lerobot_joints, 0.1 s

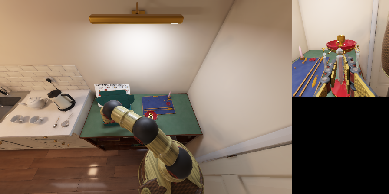R joints -33 57 32 67 -42 101 -16, 482 74 210, -26 -96 -12, -96 27 0, 16. Torso joints 414. Base. Camera 50 169 1079, 58 -24 -78, -38 -93 1
{"j1.pos": -32.8, "j2.pos": 56.9, "j3.pos": 32.2, "j4.pos": 66.9, "j5.pos": -42.3, "j6.pos": 100.5, "j7.pos": -15.6, "grip.pos": 12, "t1.pos": 414.0, "forward.pos": 0.0, "left.pos": 0.0, "turn_left.pos": 0.0}

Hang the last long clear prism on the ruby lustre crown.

{"j1.pos": -35.6, "j2.pos": 61.2, "j3.pos": 34.1, "j4.pos": 66.8, "j5.pos": -45.9, "j6.pos": 100.8, "j7.pos": -12.8, "grip.pos": 0, "t1.pos": 414.1, "forward.pos": 0.0, "left.pos": 0.0, "turn_left.pos": 0.0}
